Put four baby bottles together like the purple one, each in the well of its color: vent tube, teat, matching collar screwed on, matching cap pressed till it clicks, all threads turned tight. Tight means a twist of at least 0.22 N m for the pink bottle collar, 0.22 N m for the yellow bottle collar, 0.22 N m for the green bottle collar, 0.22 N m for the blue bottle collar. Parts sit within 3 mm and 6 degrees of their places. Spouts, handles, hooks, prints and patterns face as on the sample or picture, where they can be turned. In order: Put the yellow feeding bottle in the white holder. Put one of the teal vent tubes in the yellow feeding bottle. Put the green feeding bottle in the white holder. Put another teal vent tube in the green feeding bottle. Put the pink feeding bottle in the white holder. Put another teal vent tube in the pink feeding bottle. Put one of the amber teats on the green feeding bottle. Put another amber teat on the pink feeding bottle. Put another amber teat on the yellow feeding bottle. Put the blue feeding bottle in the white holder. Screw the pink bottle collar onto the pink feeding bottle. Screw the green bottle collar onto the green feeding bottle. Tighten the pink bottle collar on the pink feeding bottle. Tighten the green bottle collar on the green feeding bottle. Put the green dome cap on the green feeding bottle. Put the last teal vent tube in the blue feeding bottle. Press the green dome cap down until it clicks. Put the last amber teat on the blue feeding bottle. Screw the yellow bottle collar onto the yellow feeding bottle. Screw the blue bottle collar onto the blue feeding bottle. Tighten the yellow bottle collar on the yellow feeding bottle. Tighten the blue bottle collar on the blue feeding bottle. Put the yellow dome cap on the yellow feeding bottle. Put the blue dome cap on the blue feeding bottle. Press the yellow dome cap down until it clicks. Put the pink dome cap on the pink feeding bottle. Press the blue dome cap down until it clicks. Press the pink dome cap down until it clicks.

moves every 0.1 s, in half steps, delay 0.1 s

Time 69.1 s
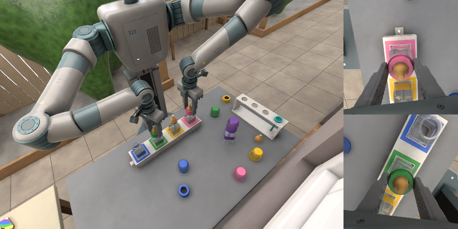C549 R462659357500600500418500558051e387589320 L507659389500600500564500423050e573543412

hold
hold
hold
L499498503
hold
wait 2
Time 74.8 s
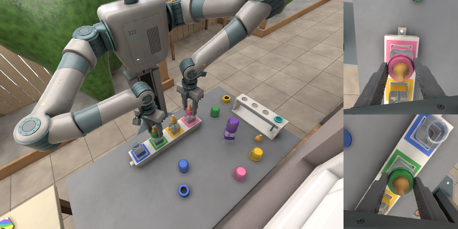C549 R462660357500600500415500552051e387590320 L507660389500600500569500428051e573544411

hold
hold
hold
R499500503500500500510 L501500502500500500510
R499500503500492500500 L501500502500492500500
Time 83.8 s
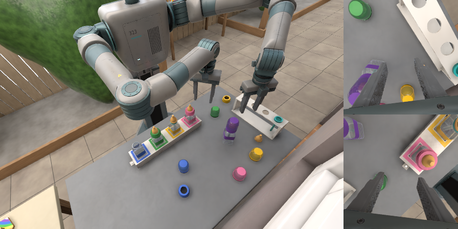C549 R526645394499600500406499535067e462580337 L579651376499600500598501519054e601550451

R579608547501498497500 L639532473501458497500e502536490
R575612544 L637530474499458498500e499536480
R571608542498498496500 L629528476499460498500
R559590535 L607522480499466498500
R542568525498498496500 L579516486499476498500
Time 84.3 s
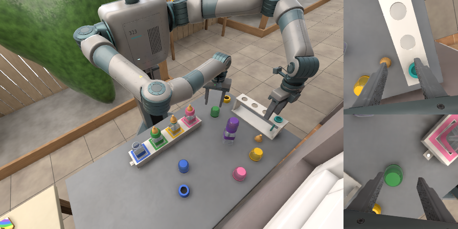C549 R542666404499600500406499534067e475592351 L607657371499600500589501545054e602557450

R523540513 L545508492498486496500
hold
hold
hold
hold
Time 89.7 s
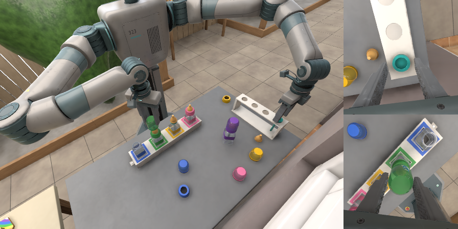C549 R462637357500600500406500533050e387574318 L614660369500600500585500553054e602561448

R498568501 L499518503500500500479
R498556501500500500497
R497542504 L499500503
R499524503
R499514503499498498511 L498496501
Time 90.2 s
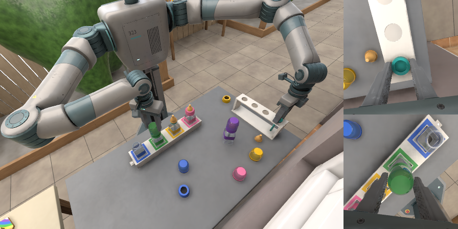C549 R462648357500600501406499533052e387581318 L614663369500600500585500553036e602562448

L498482501500498500496
L498462501
R496498502500500500500 L498424501
R496492502 L496392502e497450508
R497464504 L494368501e495438507
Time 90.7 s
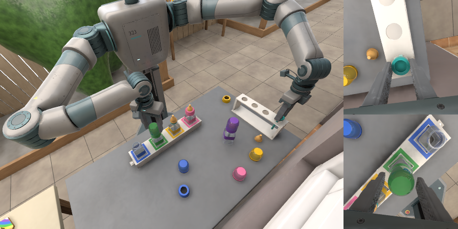C549 R462650357500600500405500533063e386583319 L614656369500600500585500553035e602560449

R499436503 L486360498e491432505
R499436503 L461374491
R499458503500500500460 L434392485
R498492501500500500460 L404416476
R498516501500500500460 L381432470e473454462
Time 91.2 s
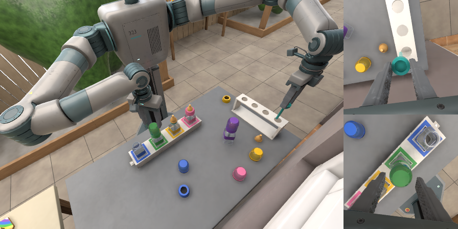C549 R462641357500600500406500533045e387577318 L608632367500600499585500553035e601547451

R497528499500500500484 L366442464e467454454
R498532501 L360446465e463454447
R498526501 L358446466501500502500e461458446
R496526502 L357448468e457460443
L357456468e453462441
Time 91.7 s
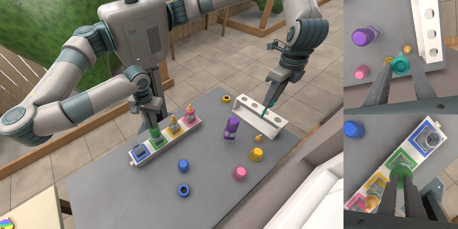C549 R462643357500600500406500533014e387579318 L582621360500600500585500553035e595538444

R496524502 L356466467e452470437
R496508502 L355478467e448472435
R496492500 L351488469e443478430
R484486495 L350498472e440482428
R468480485 L348504476e436486425
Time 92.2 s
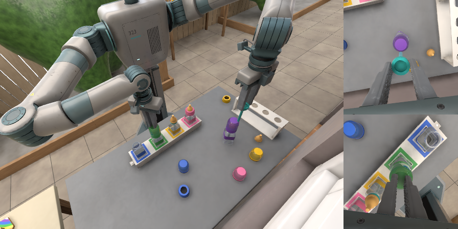C549 R462643357500600500405500533014e387579318 L554616353500600500585500553035e585531432

R439476469 L347508478e433490422
R417476457 L353512482
R429482463 L394512487e461524442
R454490477 L438508494e494554463
Le519574481
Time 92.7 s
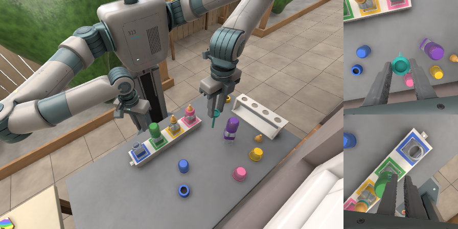C549 R450640350501600500406501533014e372576321 L527618349501600500585499553035e573528418

Le530586489
Le528588490
Le522590486
Le519590488
R496498502500500500540 Le513592486
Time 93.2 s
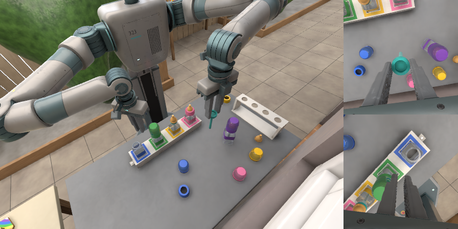C549 R449639349500600500405500533014e369576322 L526618349500600500585500553035e578543416

R472496485500500500540 L470504498
R436492463500500500540 L426510491
R398492443500500500511 L383516487
R376492431e356486566 L357518484
R367492427 L348520485
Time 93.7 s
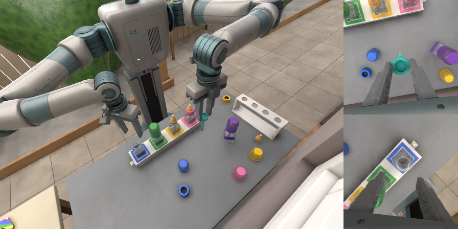C549 R439639343500600500405500533063e359575325 L515620347500600500585500553035e575555410

R369490426 L349520486
R372490427 L352522489
R373488429 L353522491
R373490429 L351522492
R374490430 L350520493e379510441
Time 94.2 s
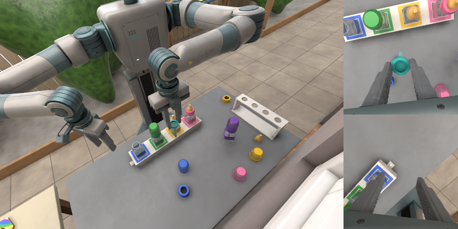C549 R414637328501600501405500532063e332573341 L485625343500600501585499553035e556557395

R390492440 L348520493
R415492454 L349520495
R447494471 L351520496
L357520498
L378516500
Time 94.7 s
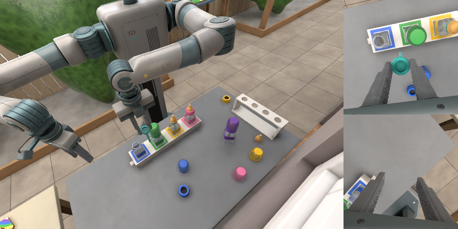C549 R395636317500600501405500533063e319572354 L455629341500600501585499553035e532560384

L404512502e410510484
L440506502e442500492
L468502503e466502495
Le483502498
hold
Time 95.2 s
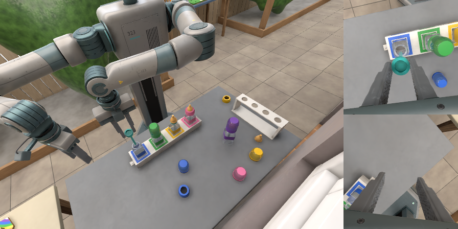C549 R395636317500600500405500533063e319572354 L440631341500600500585500553035e515561381

hold
hold
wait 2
L503498505
R503496505 L505498506
hold
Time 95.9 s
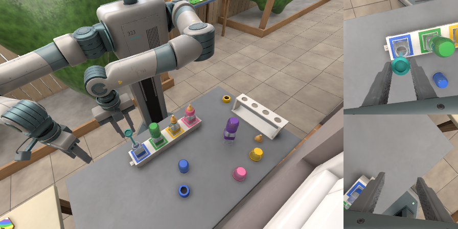C549 R395636317500600500405500533063e319572354 L439631341500600500585500553035e515561381

hold
hold
R502498504
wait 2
L500520504
L498544505
L498574505
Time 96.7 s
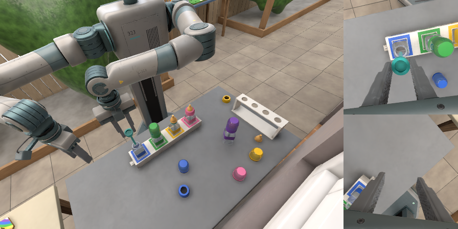C549 R395636317500600500405500533063e319572354 L440632341500600500585500553035e516562381

L500594504
L502606504e492562497
L502604504
L502586504
L500564504
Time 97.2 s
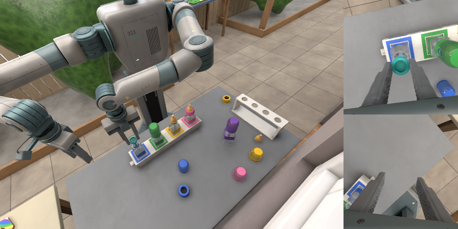C549 R395636317500600500405500533063e319572354 L440649341500600501585500553035e515572380

L500536504
L499518503500500500515
L501506502
L501500502
L505486502
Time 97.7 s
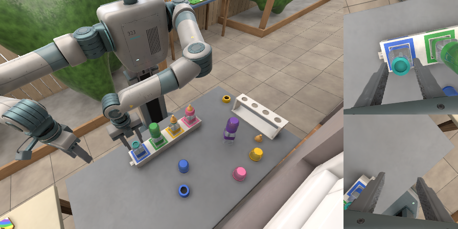C549 R395636317500600500405500533063e319572354 L439658342500600500585500553050e514577380

L513470500500498500500
L538452496500494500500
L564442489500488500500
L597446483498482501500
L620456480500478500500e592472517
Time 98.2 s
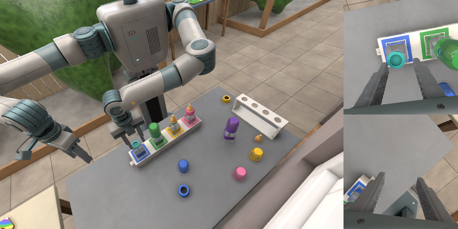C549 R395636317500600500405500533063e319572354 L444652341500600500583500555050e519574381

L637468481500474500500e601478524
L644476482500472500500e601480529
L646482485500472500500
L647486489500472500495
L648486490500472500500
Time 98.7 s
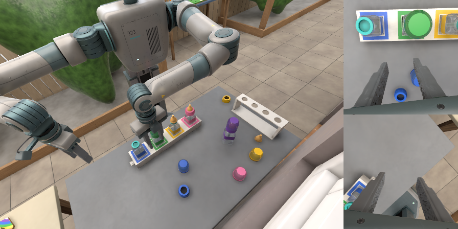C549 R395636317500600500405500533063e319571354 L469646336500600500573500569050e539569386

L648486495499472498500
L650486499501472497500e591490550
L650486503502472499500e588490551
L649486508502472499500e585488555
L648488511500472500500e580492555
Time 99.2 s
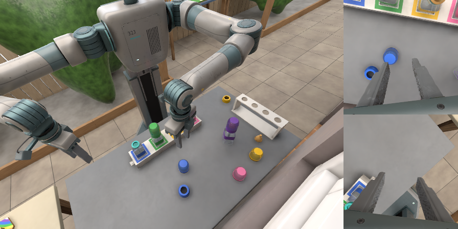C549 R395636317500600500405500533063e319571354 L499644335500600500558500581045e558568396

L648488516499472498500e578492559
L649486517499472498500
L649486522500472500500
L648486524500470500500
L646486530500470500500e567496569
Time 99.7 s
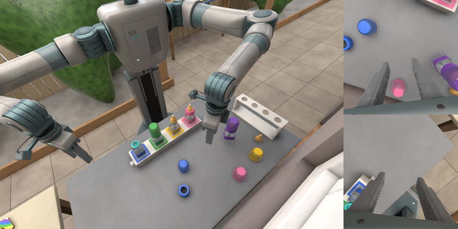C549 R395636317500600500405500533063e319572354 L528642337500600500542500591045e575566408

L645490533500472500500e560494568
Re503500496 L643496536499472498500
L640508540499474498500
L629526539500474500500
L621552541502476499500
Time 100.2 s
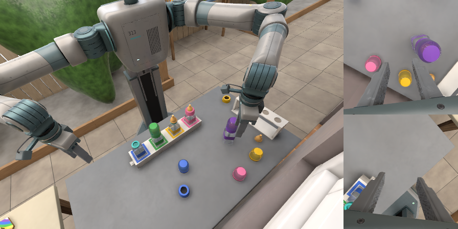C549 R395636317500600500405500533063e319571354 L556640343500600500523500597045e588565423

L609578540502478499500
L601594538499480498500
L596604538499482498500
L595606539499482498500
L591604541500482500500e515552533
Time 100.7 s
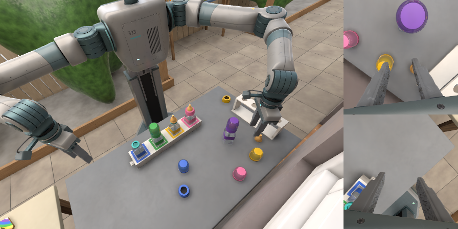C549 R395636317500600500405500533063e319571354 L578655350500600500508500600045e595574433

L587600541500482500500
L570582536500486500500
L552560527499490498500
L533534516
hold
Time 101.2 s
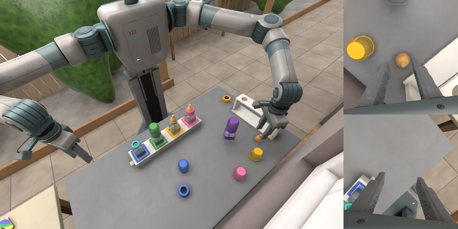C549 R395636317500600500405500533063e319572354 L593673357499600501497499600045e597583439

hold
hold
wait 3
L498498501
hold
hold
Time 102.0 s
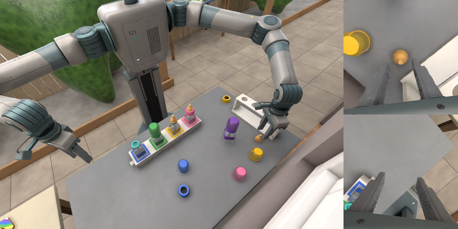C549 R395636317500600500405500533063e319572354 L595675358500600500496500600045e598584440

L498522501
L496546502
L496564502
L499564503
L499546503
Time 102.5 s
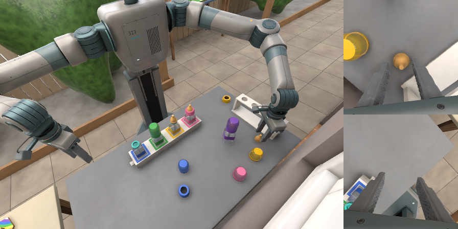C549 R395636317500600500405500533063e319572354 L595682358500600501496499600045e597587439

L499526503498500501473
hold
hold
L502502504500498500500
L499500503
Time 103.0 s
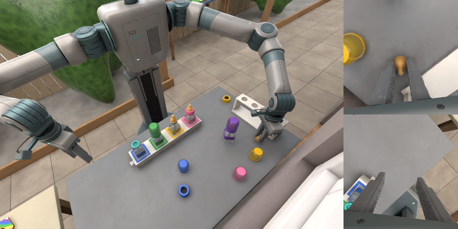C549 R395636317500600500405500533063e319571354 L595687357500600500497500600022e596591438

L496488500
L487470498e499482489
L469438489500500500497e500462487
L451408480
L433390474
